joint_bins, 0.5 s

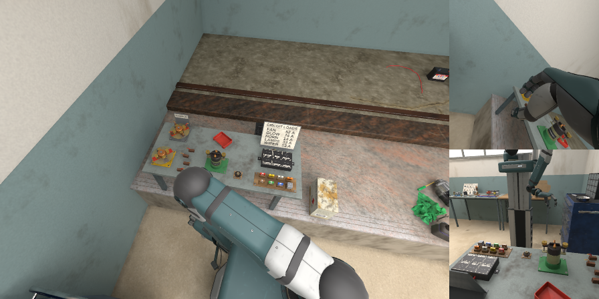R joints -70 81 129 -96 3, 177 374 206, 14 46 -88, 33 81 48, 37, tips 16 21 124, 21 73 125, 4 73 125. Torso joints 980. Base. Camera 9 194 1101, 54 17 -82, 29 -96 0

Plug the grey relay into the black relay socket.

143 111 125 162 122 97 127 128 128 128 128 128 128 128 128 128 128 128 128
